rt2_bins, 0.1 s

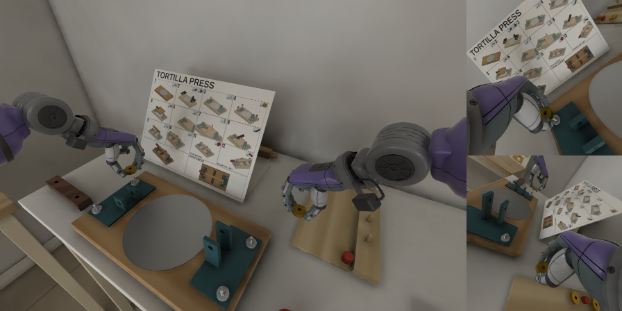R 505 -42 81, 0 -1 -100, 51 86 0, 22, tips 15 28 125, 24 65 126, 6 66 125, -10 42 56. L 528 394 88, 0 0 -100, -95 32 0, 23, tips 15 -26 125, 23 -64 125, 6 -64 126, -10 -43 56. Base. Camera 178 22 446, 78 20 -59, 25 -97 0

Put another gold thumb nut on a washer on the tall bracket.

0 115 145 129 128 127 139 235 128 128 128 128 128 128 128 128 128 128 128 128 128 128 128 128 128 128 233 128 128 128 128 128 128 128 128 128 128 128 128 128 128 128
